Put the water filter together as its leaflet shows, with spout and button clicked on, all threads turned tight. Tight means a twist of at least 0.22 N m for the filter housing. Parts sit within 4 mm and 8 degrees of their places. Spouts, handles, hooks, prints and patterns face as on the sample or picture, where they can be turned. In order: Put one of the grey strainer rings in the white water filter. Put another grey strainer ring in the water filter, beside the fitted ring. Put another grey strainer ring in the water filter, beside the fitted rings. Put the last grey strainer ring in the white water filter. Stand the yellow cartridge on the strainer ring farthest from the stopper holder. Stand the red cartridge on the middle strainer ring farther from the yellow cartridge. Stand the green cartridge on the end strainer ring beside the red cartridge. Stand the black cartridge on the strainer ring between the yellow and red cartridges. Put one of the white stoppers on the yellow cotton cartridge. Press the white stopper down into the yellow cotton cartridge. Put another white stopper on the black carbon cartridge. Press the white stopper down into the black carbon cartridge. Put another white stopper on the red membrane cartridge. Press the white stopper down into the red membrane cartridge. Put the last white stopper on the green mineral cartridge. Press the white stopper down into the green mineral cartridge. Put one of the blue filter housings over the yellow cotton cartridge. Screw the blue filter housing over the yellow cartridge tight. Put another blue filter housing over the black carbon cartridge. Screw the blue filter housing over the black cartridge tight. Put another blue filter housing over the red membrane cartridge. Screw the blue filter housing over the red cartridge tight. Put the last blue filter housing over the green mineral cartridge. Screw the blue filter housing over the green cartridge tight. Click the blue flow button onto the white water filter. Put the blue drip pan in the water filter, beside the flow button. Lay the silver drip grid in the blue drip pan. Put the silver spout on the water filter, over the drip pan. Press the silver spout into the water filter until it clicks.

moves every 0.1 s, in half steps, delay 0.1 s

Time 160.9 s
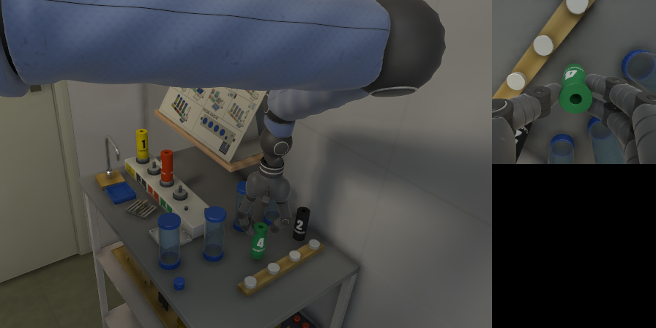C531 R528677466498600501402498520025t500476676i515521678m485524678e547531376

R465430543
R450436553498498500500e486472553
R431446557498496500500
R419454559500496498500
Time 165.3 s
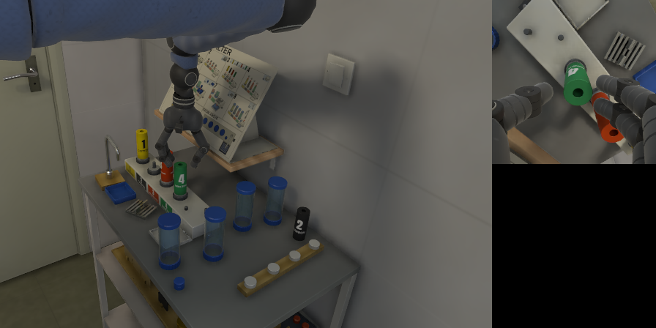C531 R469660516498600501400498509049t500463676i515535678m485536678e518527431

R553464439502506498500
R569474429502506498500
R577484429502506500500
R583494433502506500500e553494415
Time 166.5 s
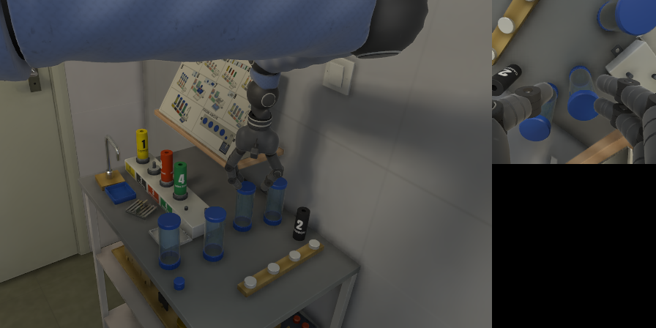C531 R523657487500600508402499518050t500463676i515535678m485536678e544523386

R604522497502506498500
R603526501502506498500e502516498
R600528507505506497500e499518506
R587528515505508497500e495524519
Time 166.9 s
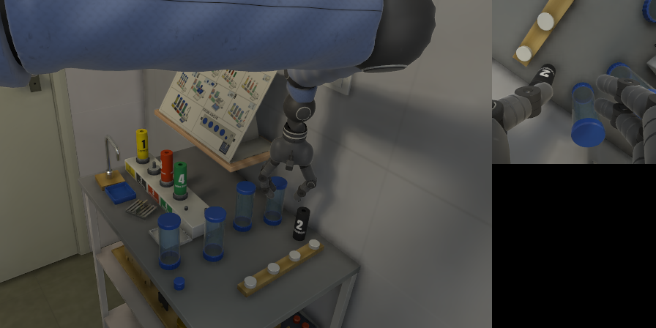C531 R546663487501600509402499522050t500463676i515535678m485536678e545526382

R572530519503510496500
R547530521502508498500
R526522518
R507510509500502498500
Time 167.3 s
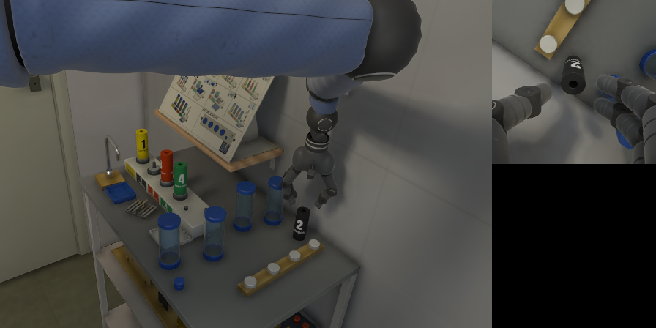C531 R560670491502599510404499527050t500463676i515535678m485536678e544530386

hold
hold
hold
R498496500
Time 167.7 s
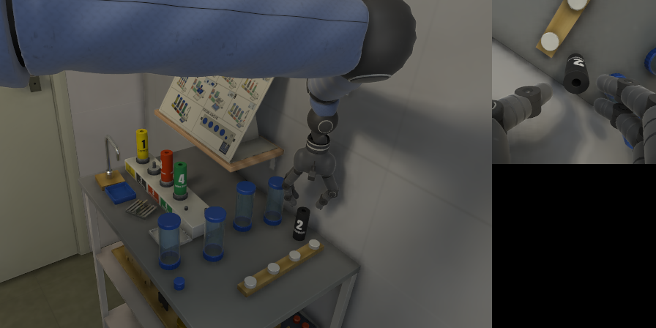C531 R561671492503599510404500528050t500463676i515535678m485536678e543531388

hold
R498504500
R496516501
R495530503
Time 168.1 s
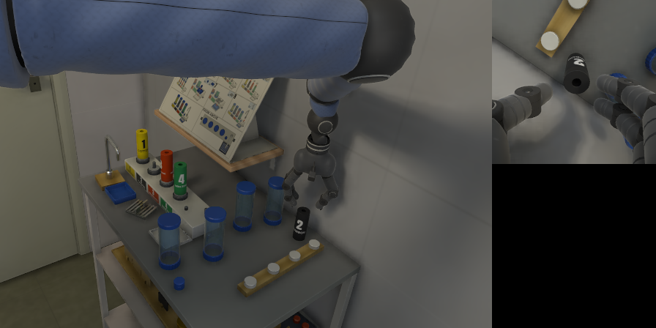C531 R561672492503599510404500528050t500463676i515535678m485536678e543531388

R497538504
R498536502
R498528500
R498516498t500505500i500495500m500495500
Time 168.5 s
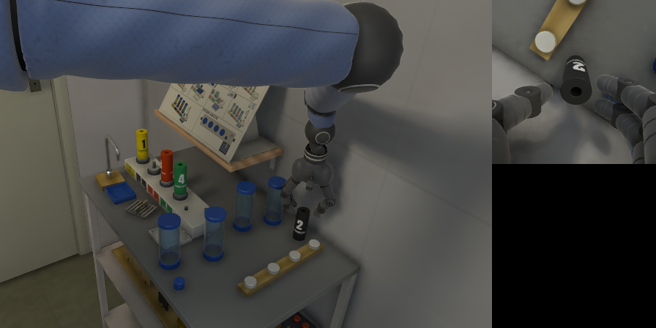C531 R561680493503599510404500528050t500463676i515535678m485536678e542536391

R496504497502500500500
Ri500495500m500495500
Rt500505500i500495500m500495500
R498496498500500502500i500495500m500495500
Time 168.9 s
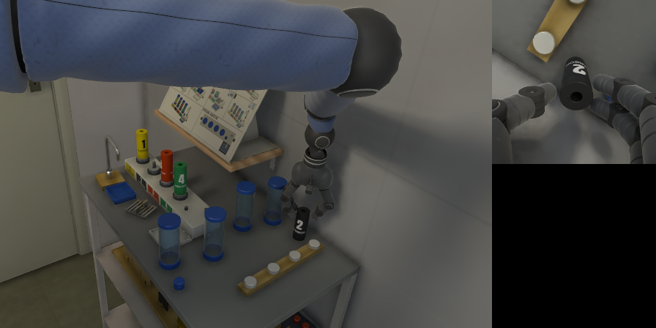C531 R561682493503599511404499528040t500468676i515531678m485531678e542538391

Rt500504500i500495500m500495500
Rt500504500i500495500m500495500
R498496498502500500500t500504500i500495500m500495500
Rt500499500i500499500m500495500
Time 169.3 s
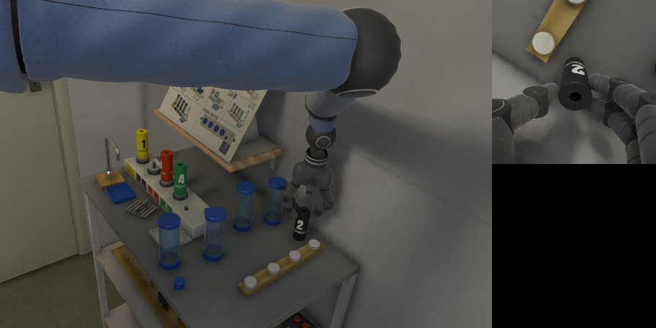C531 R561682493501599510404498528030t500473676i515526678m485525678e541538391

Ri500500499m500495500
Rt500501500i500498499m500499500
Rt500510497i500493498m500496498
Rt500516495i500489497m500493497
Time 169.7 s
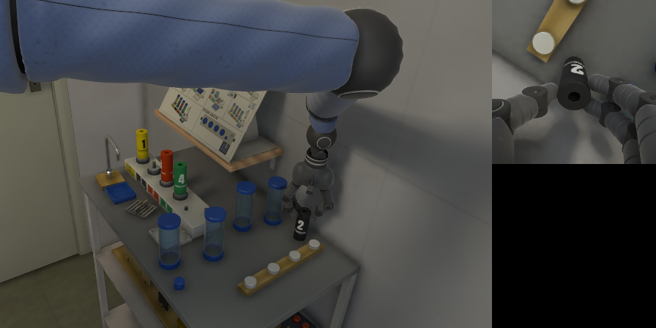C531 R561682492501599511404498528029t500472677i515525678m485522678e542538390

R496488499t500511497i500491498m500494498
R496470497t500511496i500489497m500493497e501488508
R489456490t500513496i500487496m500491497
R475450480500498500500
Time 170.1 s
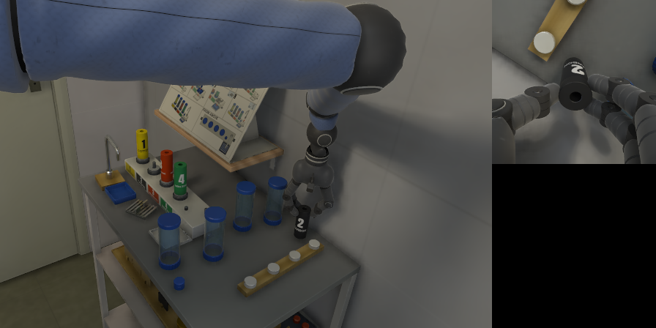C531 R561679492501599511404498528026t500474676i515525678m485521678e542536390

R450450468500496500500t500515495i500486496m500490497
R425450463500494500500t500517494i500485495m500488496
R404454464t500519493i500483494m500487495
R395458470498496502500e507484483
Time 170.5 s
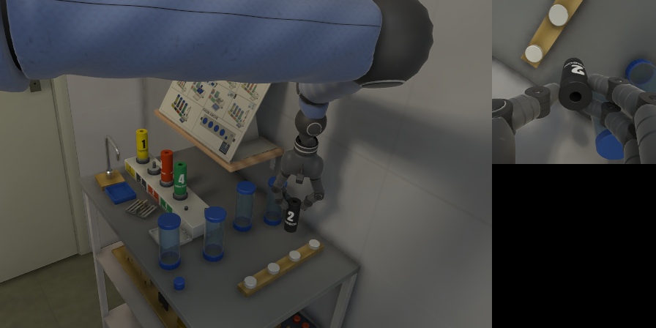C531 R549669486502599512403499525025t500475676i515525678m485521677e546530381

R388464475498496502500e503484494
R385468483498496502500m500488496e499488506
R382474493e495496518
R382476503500498502500e491498531
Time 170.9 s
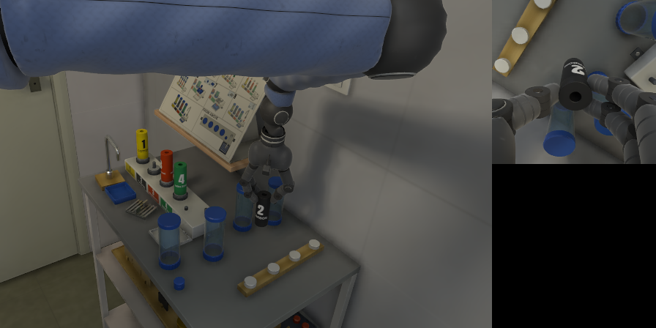C531 R527662482501599511403498523025t500475676i515524678m485521677e547526377

R385480513e487500547
R385480524500498502500e481500558
R386486530e476504567
R388486532498498500500e474504569
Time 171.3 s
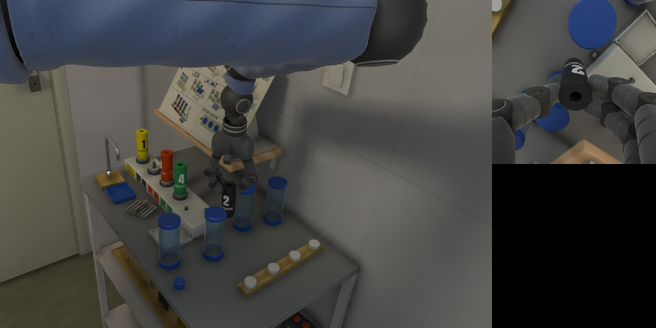C531 R503659485501599511402498522025t500475676i515524678m485521677e544525386

R388486536e469502576
R389486538500498502500e462502579
R391486542
R394488545
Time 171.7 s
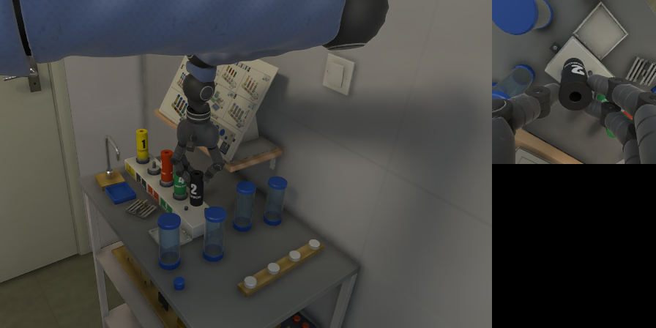C531 R480656493500599511402498521025t500475676i515524678m485521677e537525402

R395488551
R398490558500498500500e440502590
R403488567
R410488574
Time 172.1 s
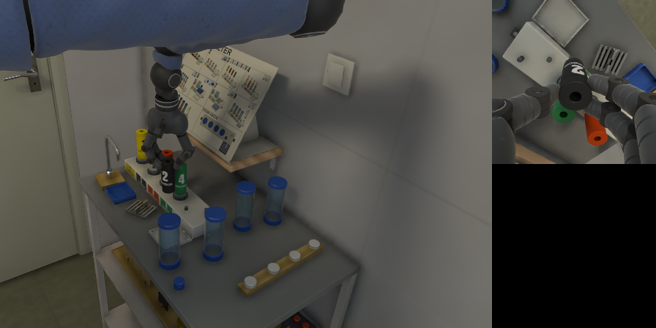C531 R458655505500599511402498520025t500475676i515524678m485521677e526526420

R419490581
R428492588e425506582
R443494597502498500500
R459496603
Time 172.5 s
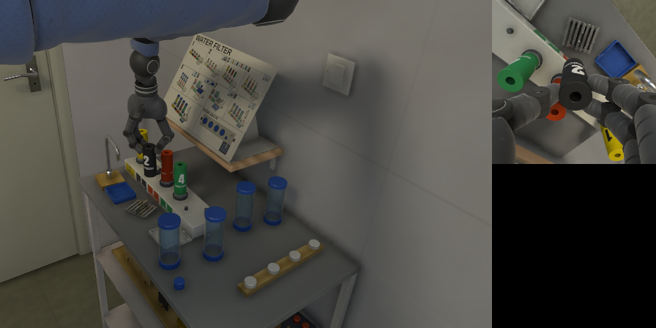C531 R442653523500599510402498520025t500475676i515524678m485521677e511527438

R481500604
R498504599
R510508580502498498500e447510541
R512510556
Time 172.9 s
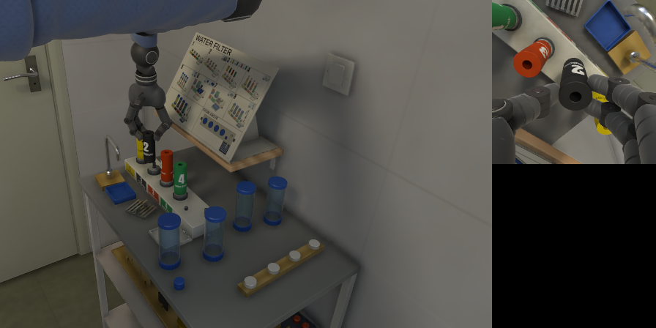C531 R439655545499599510402497519025t500475676i515524678m485521677e497529450

R507506531
hold
R500496500
hold
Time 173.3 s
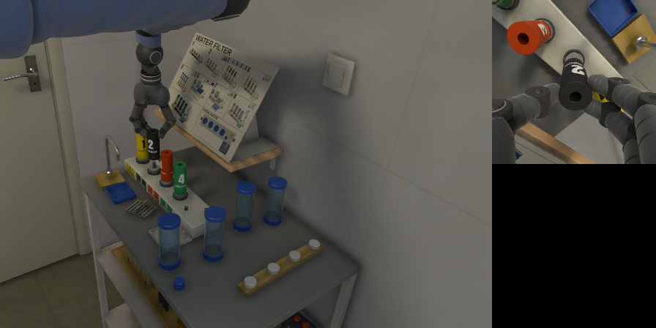C531 R441656551500599511402498518025t500475676i515524678m485521677e492529454

hold
hold
hold
R498498500
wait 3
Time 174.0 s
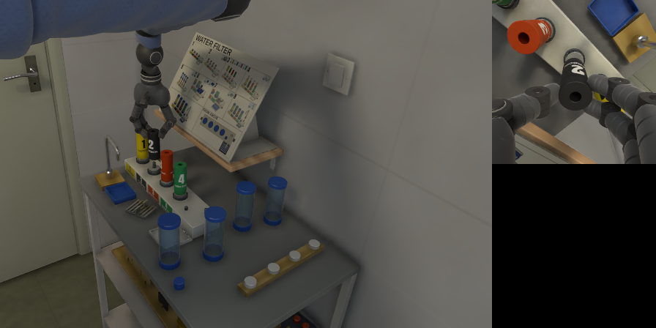C531 R441656551500599511402498518025t500475676i515524678m485521677e492530454

R496504499498500502500
R496514501496500501500
R496520501496500501500
R496520499
R498522498
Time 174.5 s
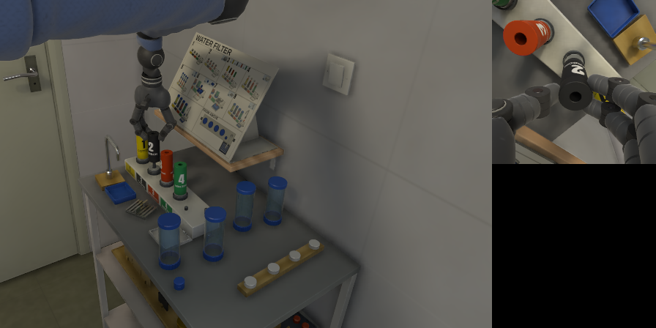C531 R441659551499600509402497518025t500475676i515524678m485521677e490532455

R498522498
R498520498
R498516500t500514495i500487495m500491497
R498510500t500505499i500495499m500497500
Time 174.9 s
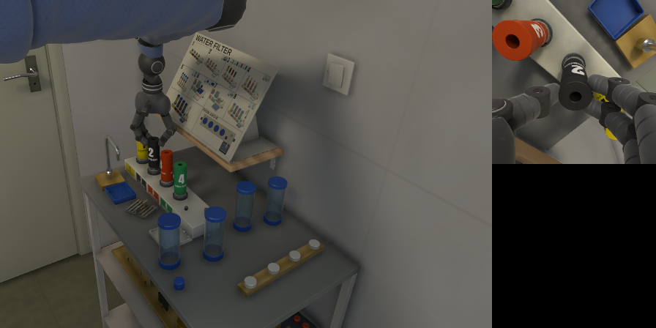C531 R441664551498600509402497518025t500475676i515524678m485521677e489535455

R496502497500502500500t500499500i500501500m500501500
Rt500498500i500502500m500502500
Rt500497500i500503500m500503500
Rt500496500i500504500m500504500
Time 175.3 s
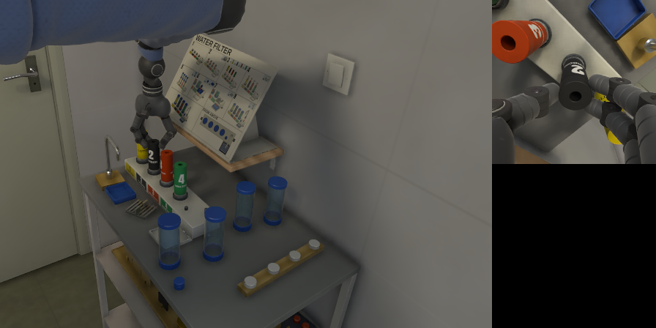C531 R441666551498600509402497519029t500473676i515526678m485523678e489536455

Rt500491500i500508500m500511500
Rt500493500
hold
R498494500
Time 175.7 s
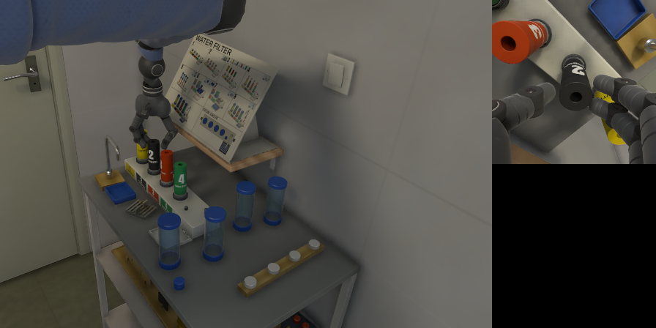C531 R441666551498600509402497519044t500465677i515533678m485531678e489536455

R498480500
R499464496500502498500i500499500
R508456487500504498500t500508498i500494498m500495499
R520456473500508500500t500502500i500498500m500498500e529474482
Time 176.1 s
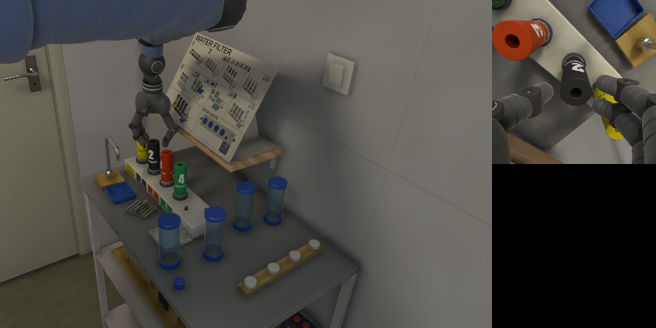C531 R441663551499600509402497519048t500464677i515535678m485534678e490534455

R542462452498510500500t500511497i500492498m500492498
R559468432498512500500t500498501i500501501m500501501
R568476421498514502500
R573484416498516502500
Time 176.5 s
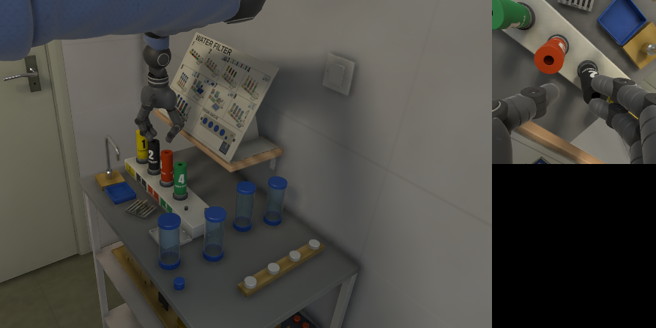C531 R449655542500600509403498526035t500472675i515529677m485529677e501529447

R573494416496516499500e566494433
R571498415496516499500e565494433
R571500415496516499500e563500432
R573506414496514499500e561510426
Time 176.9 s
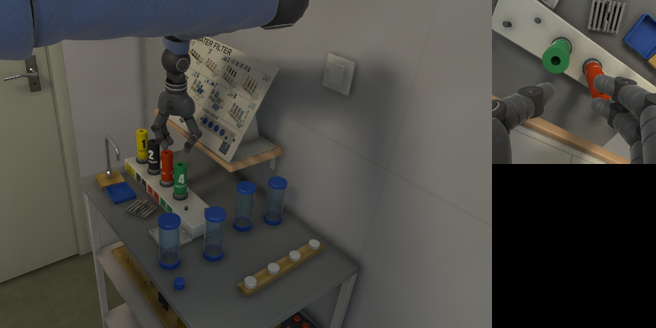C531 R465653524500600508407497537043t500467677i515532678m485532678e517526432

R577500418496514501500e558502424
R577506418496514501500e554504421
R575514418496516499500e548508424
R576514422498516500500e546508424
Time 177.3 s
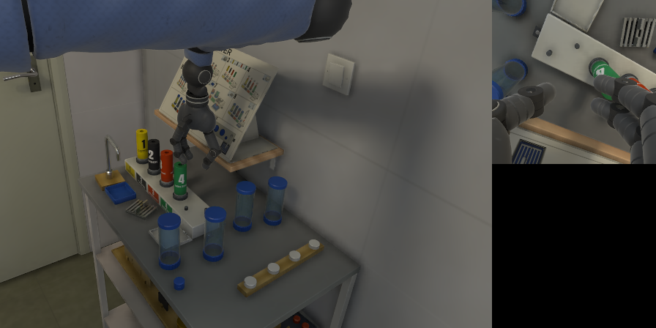C531 R482655507500600505412498547043t500467677i515532678m485532678e530527415

R580514427498514500500e541504425
R580524425496514501500
R583518429496514501500
R583524429498514500500
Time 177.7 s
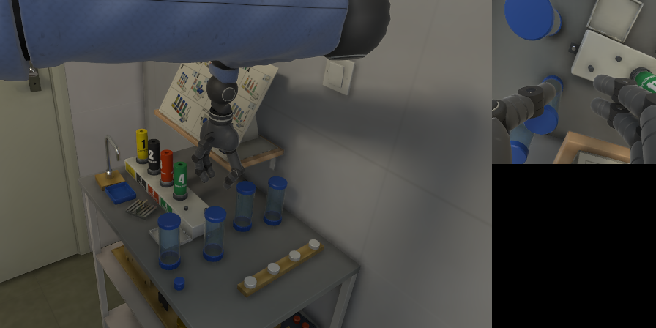C531 R499659491501600504417498556043t500467677i515532678m485532678e539528398

R583528431498516500500e526514431
R581532431498516500500e524512435
R577538430498514500500e519518440
R569546429498512500500e517524438
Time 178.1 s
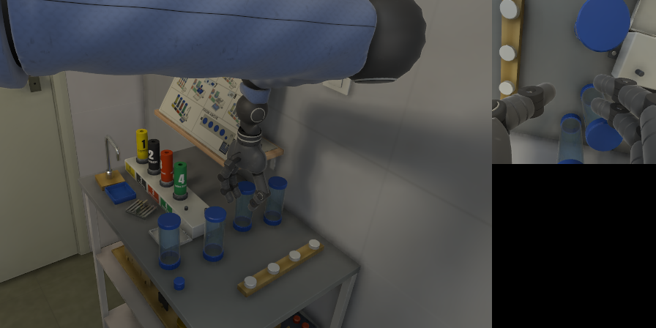C531 R517666476500600502424499565043t500467677i515532678m485532678e545530382

R565548431500512500500e515520440
R557560426498512500500e512526445
R551556431500512500500
R541554439500510500500
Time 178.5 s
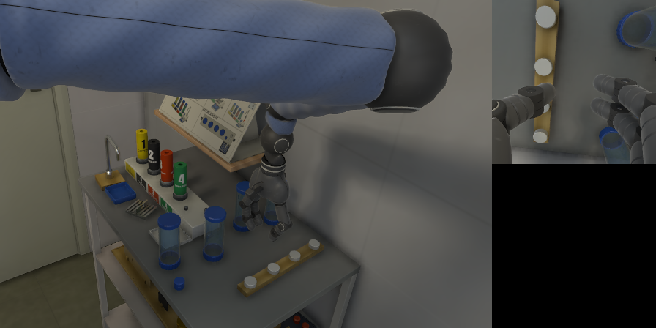C531 R531677461500600501430500572043t500467677i515532678m485532678e549535369

R529544456500506500500
R516528474500504498500
R504512488
R499502496
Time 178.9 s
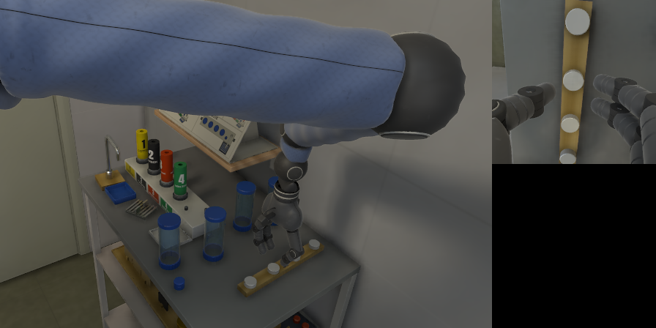C531 R539687452500600500434500575043t500467677i515532678m485532678e550539362

hold
hold
hold
hold
hold
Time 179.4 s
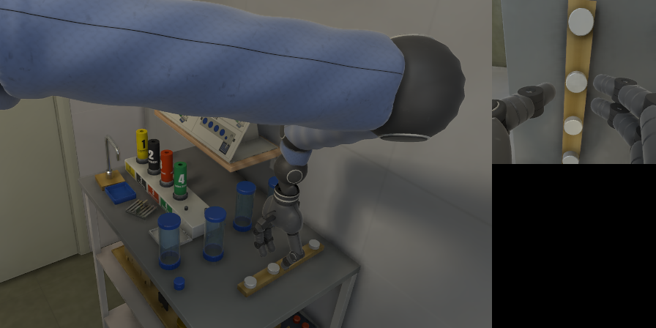C531 R539688451500600500434500575043t500467677i515532678m485532678e550539362

hold
R498508502
R497522504
R498534502
R498538502e493522521
R498534500e493518519
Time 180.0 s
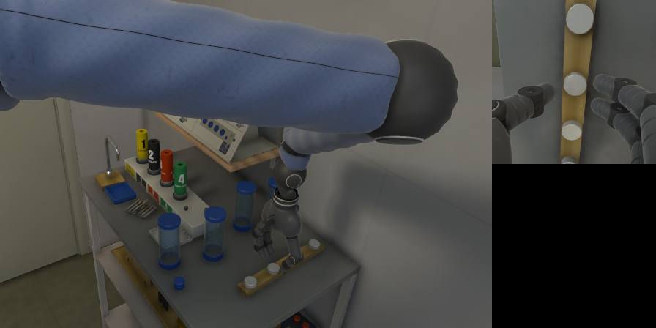C531 R539692452500600500434500575043t500467677i515532678m485532678e549542364

R498522500t500504500i500496500m500495500e496510516
R496510497t500505500i500495500e497512506
R496500497502502500500t500505500i500495500m500495500e500506502
Rt500505500i500495500m500495500e500502502
